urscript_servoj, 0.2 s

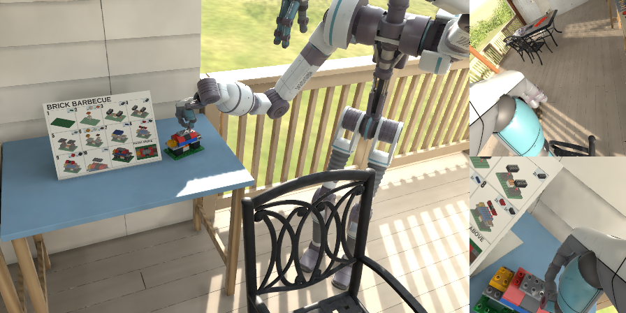R joints 16 25 21 105 -20 -112 74, 468 -663 899, -2 -5 -100, -29 -96 5, 0, tips 24 48 133, 28 66 136, 9 54 93. L joints 126 15 -82 87 -102 94 -109, 685 -129 1478, 0 0 -100, -100 0 0, 119, tips 21 14 152, 30 -130 154, 6 -130 154. Torso joints 552. Base. Camera 1707 311 1803, -72 -41 -56, -54 84 7
servoj([0.2745, 0.4358, 0.3669, 1.8303, -0.3531, -1.9612, 1.2900]) # right
rq_move(255) # right
set_thumb([0.024, 0.048, 0.133]) # right
set_index([0.028, 0.066, 0.136]) # right
set_middle([0.009, 0.054, 0.093]) # right
servoj([2.1963, 0.2586, -1.4244, 1.5185, -1.7744, 1.6482, -1.9017]) # left
rq_move(0) # left
set_thumb([0.021, 0.014, 0.152]) # left
set_index([0.030, -0.130, 0.154]) # left
set_middle([0.006, -0.130, 0.154]) # left
set_torso([0.552])
set_base([0.000, 0.000, 0.0000])

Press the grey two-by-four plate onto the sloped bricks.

servoj([0.2752, 0.4398, 0.3681, 1.8373, -0.3503, -1.9746, 1.2815]) # right
set_thumb([0.026, 0.059, 0.128]) # right
set_index([0.030, 0.055, 0.130]) # right
set_middle([0.009, 0.054, 0.089]) # right
servoj([2.1923, 0.2560, -1.4269, 1.5129, -1.7756, 1.6454, -1.9046]) # left
